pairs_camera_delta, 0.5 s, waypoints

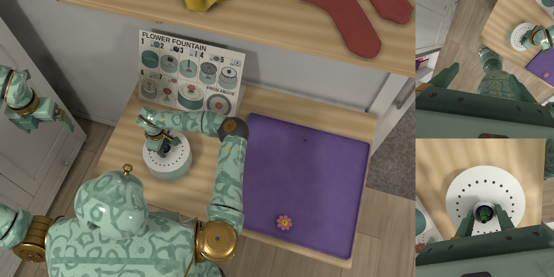R -156 36 1442, 14 46 87, -33 85 -40, 47. L -430 -28 1064, 7 45 89, 100 -2 -7, 110. Base. Camera 2279, -6 -45 -89

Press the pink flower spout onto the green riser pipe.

R: position x=+0 y=+0 z=+1 rotation rx=+0.0 ry=+0.0 rz=+0.0 grip=+19 | L: position x=+0 y=+0 z=+0
